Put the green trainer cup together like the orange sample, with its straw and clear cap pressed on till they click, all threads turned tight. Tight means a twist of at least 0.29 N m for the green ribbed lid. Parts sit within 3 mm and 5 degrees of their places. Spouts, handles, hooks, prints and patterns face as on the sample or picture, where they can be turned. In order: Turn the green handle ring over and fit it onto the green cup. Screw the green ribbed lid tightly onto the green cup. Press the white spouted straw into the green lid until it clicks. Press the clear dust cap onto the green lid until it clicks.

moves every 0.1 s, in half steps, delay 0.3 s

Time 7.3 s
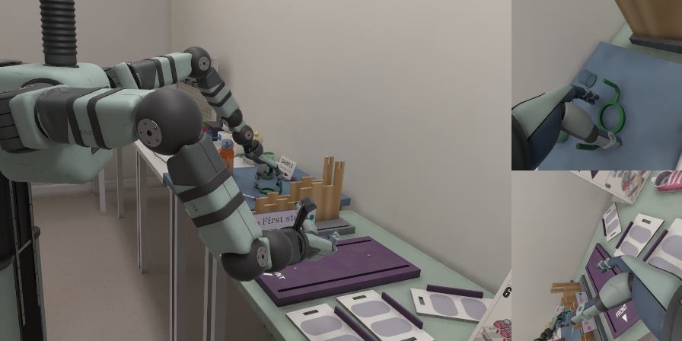C517 R532590457509480598577564506081t513489603i520589604m505590605r491534556e468534402 L514628626499600499409499459074t513504605i520418606m505417605r492466556e454526592

L498500499
L500504497
L500506497500498500500
L500506497
L500504497
L498504499
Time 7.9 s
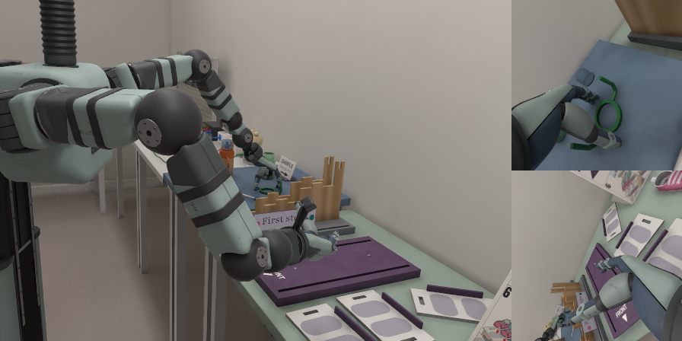C517 R532590457509480598577564506081t513489603i520589604m505590605r491534556e468534402 L514631626499600499409499459074t513504605i520418606m505417605r492466556e455528592

L497504498
L497504498
L498498499
hold
hold
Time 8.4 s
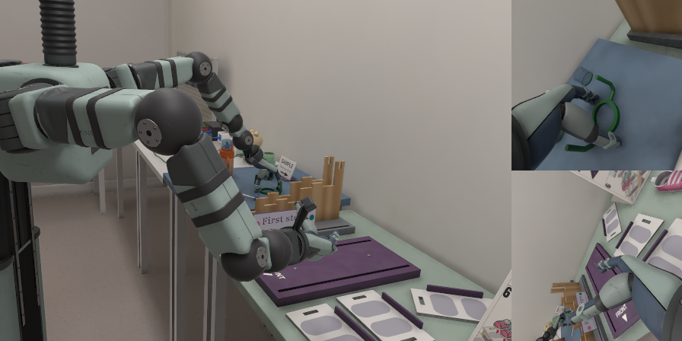C517 R532590457509480598577564506081t513489603i520589604m505590605r491534556e468534402 L515632626500600499409499459074t513504605i520418606m505417605r492466556e455529592

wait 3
L496500499t500497500i500502500m500503500
Lt500495500i500504500m500505500
hold
Lt500496500i500504500m500505500
Lt500496500i500504500m500505500
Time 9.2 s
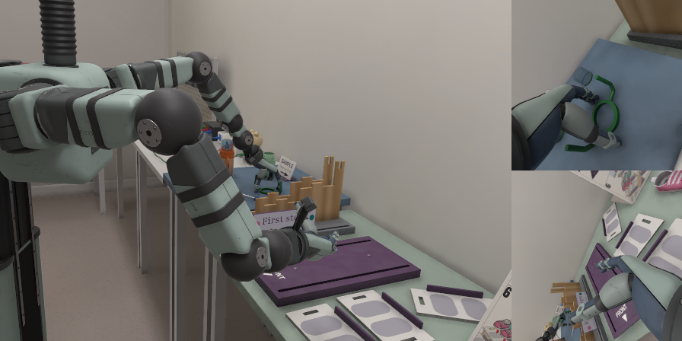C517 R532590457509480598577564506081t513489603i520589604m505590605r491534556e468534402 L515632626499600499409499459073t513503605i520418606m505417605r492466556e455529592

Lt500496500m500505500
Lt500496500i500504500m500505500
Lt500496500i500504500m500505500
Lt500496500m500505500
Lt500496500i500504500m500505500
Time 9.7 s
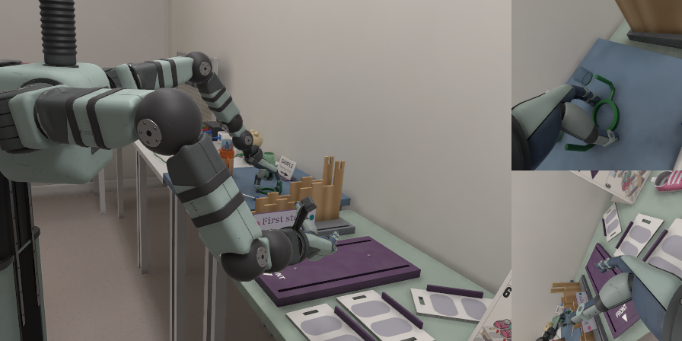C517 R532590457509480598577564506081t513489603i520589604m505590605r491534556e468534402 L514632626499600499409499459060t513496605i520424606m505423605r492466556e455529592

L498498499t500501500i500499500m500505500
R497496500 L498492499t500499500i500499500m500500501
R498492503501496498500 L498480496t500493500i500502500m500502500r500500499
R500486510502494497500 L499454492497500500500t501484499i500506500m500505499r500500497
R500480517504494498500 L499432484492500504500t501481498i500509500m500508498
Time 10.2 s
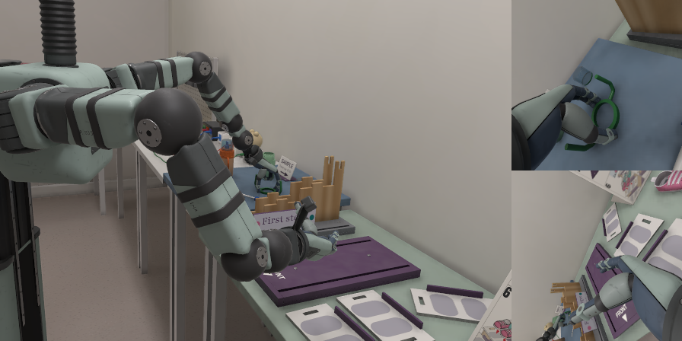C517 R532590457509480598577564506081t513489603i520589604m505590605r491534556e468534402 L514632626499600499409499459054t513494605i520427606m505428605r492466556e455529592

R499472519504494498500 L498418469485498507500t501483498m500509498
R498470520502492497500 L495412452481496509500t500483498i499510500m500510499r500500498
R499470522502494497500 L495416439480496508500r500500498
R500470520502494497500 L495422429481498506500r500500498
R500472520501494498500 L495430422483498507500t501483498m500510498r500500498
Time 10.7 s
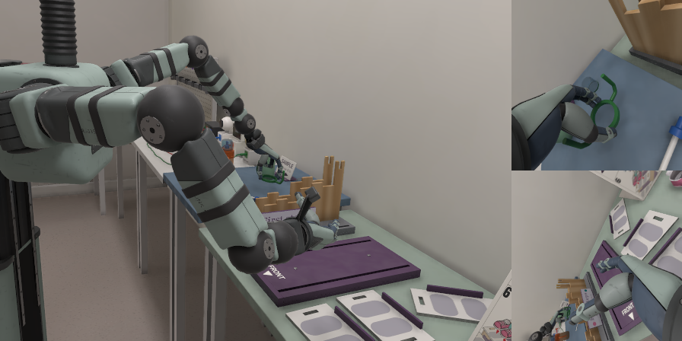C517 R532584462502477597578562513081t513489603i520589604m505590605r491534556e469533404 L514614619495599489410491458050t513491605i520428606m505428605r492466553e450513590

R499472522501496498500 L496436418481498509500
R499470522502496497500 L495442415481498509500i499508499r500500498
R499470522504494498500 L495446412483498507500
R501470523504494498500 L494452409483496507500
R501472523501494498500 L495456405480496508500r500499498
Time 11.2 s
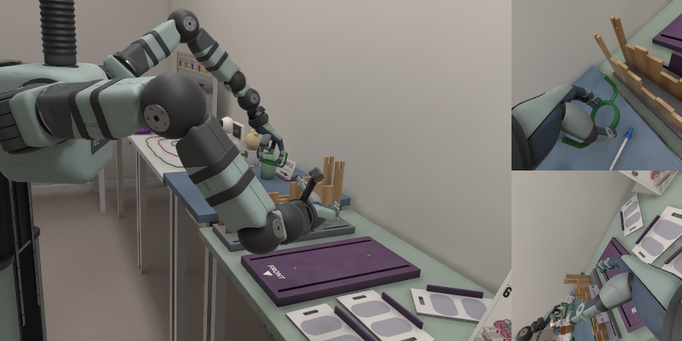C517 R533577468497476597578560517081t513489603i520589604m505590605r491534556e469528406 L514596598489595472412478458050t513491605i520429606m505428605r492466550e445498583

R499472522501494498500 L493462404479498509500
R499470522502494497500 L492470405479498509500
R499472522502494497500 L493482411476496510500
R499474519502494497500 L495492422473496510500r500499500
R501482513502494497500 L496500450479498509500
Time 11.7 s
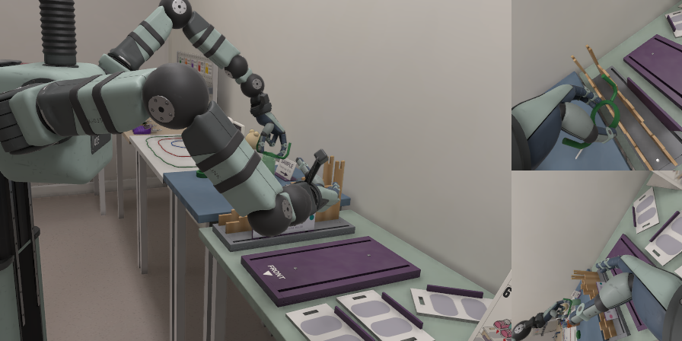C517 R533569474491474596578558523081t513489603i520589604m505590605r491534556e470526409 L513585572484588455415464461050t513491605i520429605m505428605r492465547e441490577

R500490507 L498504476486498505500
R498498503503498500500 L499504492492498501500
R496498499
R497498498500500500500
R497498498
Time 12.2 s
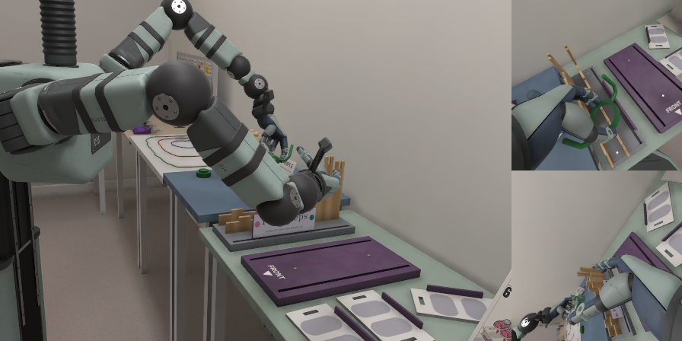C517 R533565477487472595578556527081t513489603i520589604m505590605r491534556e470525410 L512585560480578441419453465050t513491605i520429605m505428605r492464547e442492578

hold
hold
L497500500
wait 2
L498500499
hold
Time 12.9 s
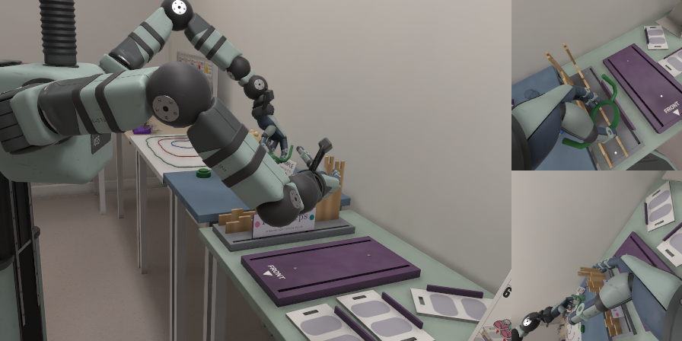C517 R533565477486472595578556528081t513489603i520589604m505590605r491534556e470526410 L512585560480578440419453466050t513491605i520429605m505428605r492464547e442492579

hold
B501500503
B504501513
B508503527
B512505541
B516506552
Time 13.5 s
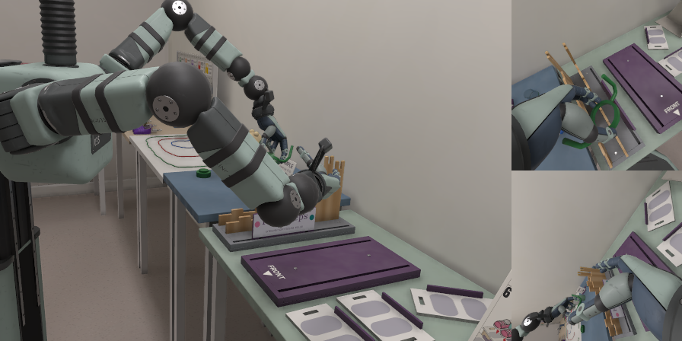C517 R534565478486472595578556528081t513489603i520589604m505590605r491534556e472526412 L512585560480578440419453465050t513491605i520429605m505428605r492464547e441493580

B518507562
Lt502482497 B520508569
B521509573
B522509574
L496498499 B522509573
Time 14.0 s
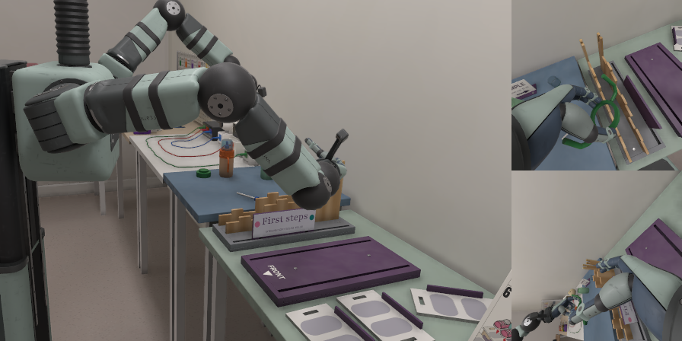C517 R541565505471472591573556540081t513489603i520589604m505590605r491534556e489526428 L506585582490578438426453453050t513491605i520429605m505428605r492464547e434493590

B520509569
B518508562
B515506552
B512504540
B508503527
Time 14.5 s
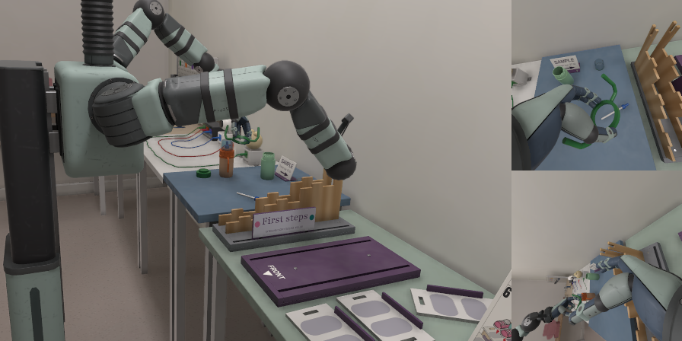C517 R542565552447472580559556558081t513489603i520589604m505590605r491534556e513526465 L488585618507578437441453435050t514491604i520428605m505428605r492464547e415493605

B504502514
hold
hold
hold
Lt500483498
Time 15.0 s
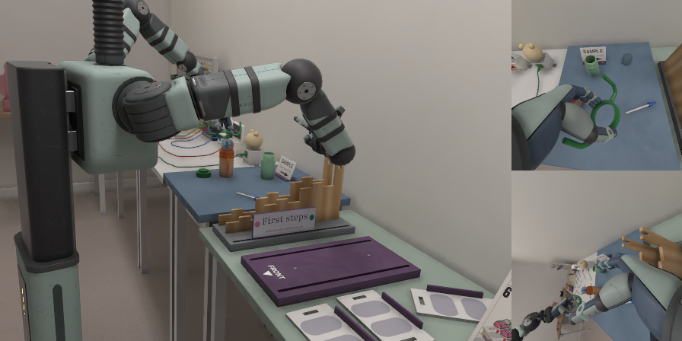C517 R537565576437472572551556566081t513489603i520589604m505590605r491534556e520526485 L474585633516578439450453427050t514491604i520428605m505428605r492464547e405492611

hold
hold
hold
hold
hold
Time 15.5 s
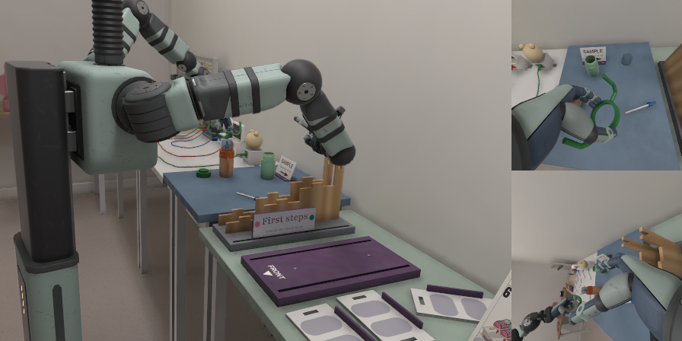C517 R537565575437472572551556566081t513489603i520589604m505590605r491534556e520526485 L475585633515578439450453427050t514491604i520428605m505428605r492464547e405493611

R497500498498500503500t500501500i500497501m500499500 L500498493498500496500
R495500496495500506500t500504501i500493501m500496500 L504496488497502490500
R489502492493498513500t500504501i500493501m500495500 L514490471493504483500
R482506487490498517500t500506501i500495500m500495500 L524484453490504476500
R477510484488498521500t500506501m500495500 L534478436488504472500
R471512482486498522500t500506501i500498500m500498500 L542474422488504472500
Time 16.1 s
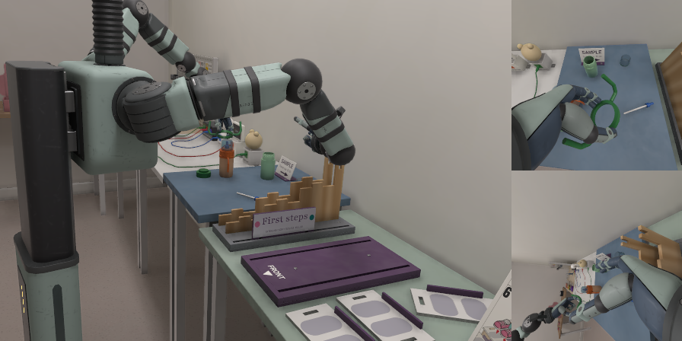C517 R537565575438471573549559564081t513492604i520584605m505587605r491534556e520525484 L476585631519576438447454428050t513491604i520429605m505429605r492464547e403493612

R466514478485498524500t500519501i500491501m500491500r500500498 L546474417489504475500
R463516476485498524500t499500500i500499500m500499500r501500500 L546476417489504477500
R463516476488498523500t500497499i500502500m500499500r500500501 L546476417491504479500
R464516479486498522500r500500501 L546476417491504479500
R464514481486498522500m500501500 L546478417492504477500
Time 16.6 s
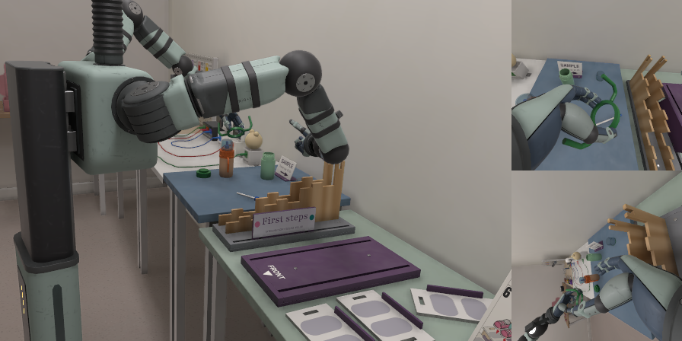C517 R531568571442469575535574558067t513501605i520579606m505582605r491534555e519521482 L486579615532564430435461434050t513491604i520429605m505429605r492464547e400495614

R465512484486498522500 L547478418490504476500
R467510488486498522500 L546480417489504475500
R470506493486498522500 L543482420487504473500
R478502499490498517500 L537488433487504473500
R486498505493498513500 L526494450490504476500
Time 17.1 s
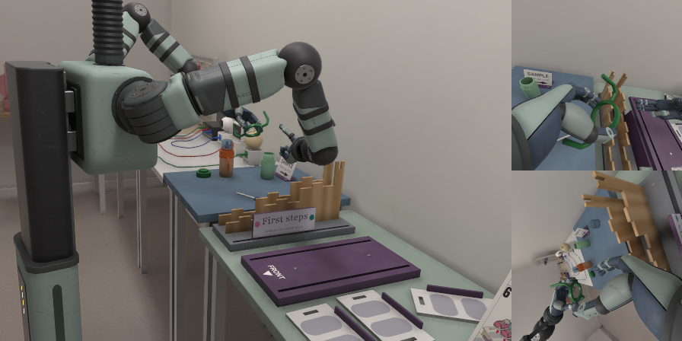C517 R521573566449467579515587547070t512498604i520581606m505581605r492534556e518516479 L501572590542549423425471441050t513491604i520429605m505429605r492464547e408498615

R490496507 L516498472495502484500
R493496507 L504498488
R493496503 L499498494
R494496501
hold
